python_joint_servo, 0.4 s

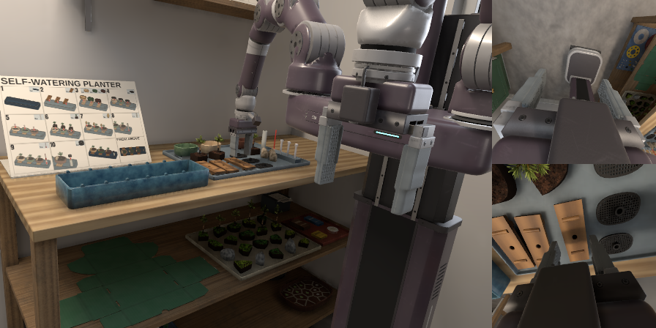R joints 111 54 26 76 0 25 -21, -92 -596 57, 0 0 -100, -100 0 0, 53. L joints -4 14 18 118 0 30 4, 377 167 251, 0 0 -100, 0 -100 0, 94. Torso joints 841. Base. Camera 753 381 380, -64 -72 -27, -76 64 10
right.servo_j([1.931, 0.939, 0.446, 1.329, 0.007, 0.432, -0.365])
right.gripper.move(0.053)
left.servo_j([-0.063, 0.251, 0.320, 2.055, 0.000, 0.515, 0.063])
left.gripper.move(0.094)
torso.move(0.841)
base.move(0.000, 0.000, 0.000)

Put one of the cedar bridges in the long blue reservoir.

right.servo_j([1.934, 1.039, 0.445, 1.256, 0.007, 0.405, -0.368])
